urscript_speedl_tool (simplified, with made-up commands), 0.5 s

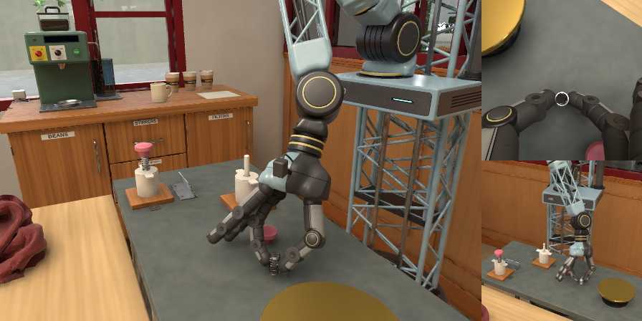R 53 362 527, -29 86 -41, -84 -3 54, 13, tips 0 -20 175, 30 108 170, 0 17 177, -30 113 166. Camera 393, -1 34 94, 100 2 0

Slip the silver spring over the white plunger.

speedl(in_tool([-0.032, 0.088, -0.136, -0.06, 0.01, 0.11]), a=5)
rq_move(255)
set_thumb([0.000, 0.000, 0.000])
set_index([0.000, -0.003, 0.001])
set_middle([0.000, -0.003, 0.002])
set_ring([0.000, -0.024, 0.012])
